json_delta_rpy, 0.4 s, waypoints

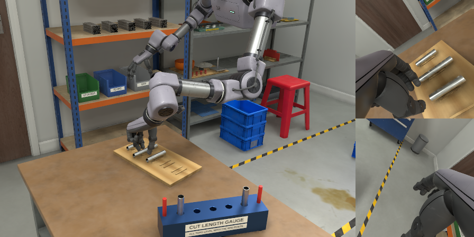R 323 -453 63, 0 0 -100, 100 0 0, 96, tips 15 -12 123, 26 105 124, 5 106 125, -16 106 122, -40 102 103. L 522 332 69, 0 0 -100, -42 91 0, 26, tips 15 -26 125, 22 -67 125, 5 -67 126, -11 -40 66, -27 -38 60. Base. Camera 789 1317 631, -33 -85 -41, -94 35 2

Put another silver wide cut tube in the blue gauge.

{"right": {"position": {"x": -0.1, "y": 0.0, "z": 0.0}}, "left": {"position": {"x": -23.4, "y": -11.0, "z": -43.4}, "rotation": {"roll": -0.4, "pitch": 0.3, "yaw": 1.0}, "thumb": {"thumb_x": 0.3, "thumb_y": -1.1, "thumb_z": 0.0}, "index": {"index_x": 0.4, "index_y": 0.0, "index_z": 0.0}, "middle": {"middle_x": 0.0, "middle_y": 0.6, "middle_z": 0.0}, "ring": {"ring_x": -0.1, "ring_y": -0.1, "ring_z": -0.2}, "little": {"little_x": -0.1, "little_y": 0.1, "little_z": -0.3}}, "base": {"forward": 0.0, "left": -0.1, "turn_left": 0.0}}
